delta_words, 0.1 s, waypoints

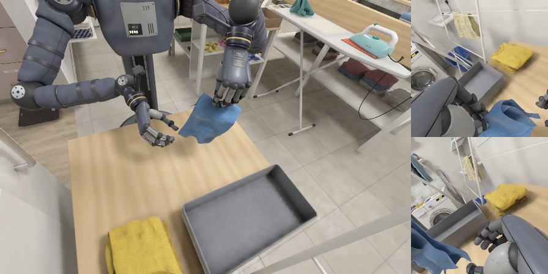R -52 467 383, 91 38 -18, -20 0 -98, 31, tips 15 24 124, 21 69 125, 4 70 125, -13 70 122, -28 72 109. L 70 327 390, -17 99 -2, -11 0 99, 0, tips 15 -36 124, 21 -50 126, 4 -49 126, -13 -47 121, -27 -49 109. Base. Camera 1389, 9 77 63, 99 -12 0

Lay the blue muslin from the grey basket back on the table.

R right 23 down 6 near 4 open 1t500499500m500501500r500500500l500500500 L near 1 tipaway 0t506461479i497525486m501513493r500500500l500499500 B500500500
